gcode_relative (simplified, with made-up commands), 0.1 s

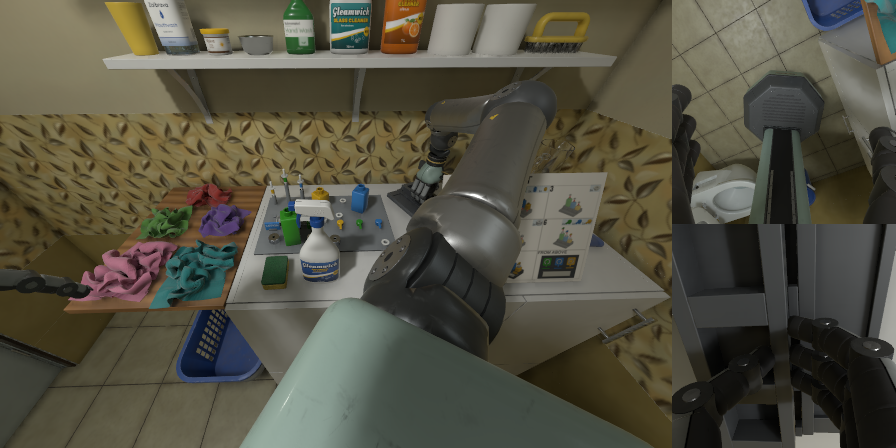R 145 -838 902, 0 0 -100, 52 86 0, 8, tips 0 -15 145, 23 10 146, 0 10 147, -23 10 147. L 485 28 1132, 0 0 -100, 0 -100 0, 126, tips 0 76 145, 23 -74 147, 0 -74 147, -23 -74 147. Base. Head -61 42. Camera 94 -79 1405, 36 -64 -68, -87 -49 0

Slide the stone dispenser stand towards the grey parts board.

T1 G91 G1 X2.9 Y3.9 Z-0.1 A-0.3 B-0.1 C-2.5 S0.0
